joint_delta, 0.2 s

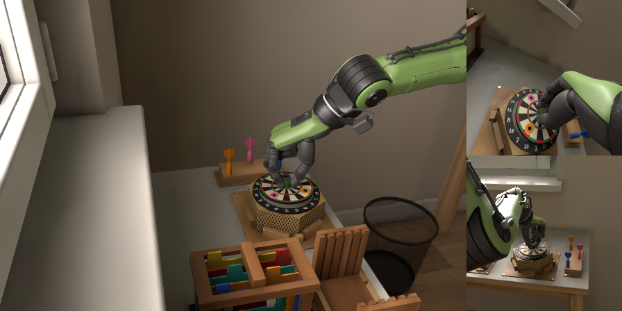R joints -17 23 104 -55 39, 390 -320 838, 1 0 -100, 90 -43 0, 7, tips 15 34 124, 23 56 125, 6 57 126, -10 42 56. Torso joints 844. Base. Camera 686 269 1295, -26 -81 -53, -95 30 2

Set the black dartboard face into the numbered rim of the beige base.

R504495499494495493t501512496i499495498m500493497r500500500 B500500500
